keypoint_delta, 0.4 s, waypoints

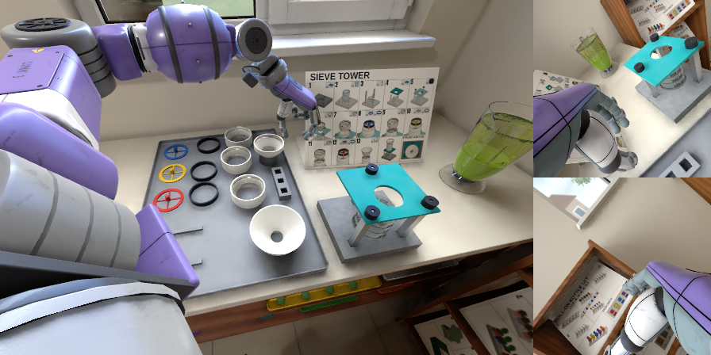R 331 406 -212, 61 0 79, 79 0 -61, 96, tips 15 -12 123, 21 106 124, 4 106 125, -13 107 122. L 74 307 448, 0 100 0, -100 0 2, 36, tips 15 -21 124, 24 -73 125, 6 -72 125, -10 -40 66. Base. Head 50 46. Camera 501, 0 72 69, 100 0 0

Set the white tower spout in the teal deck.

R500500500500501500500501500t500500500i500500500m500500500r500500500 L438517602495500487502501514t501500500m500500500r500500500 B500500500
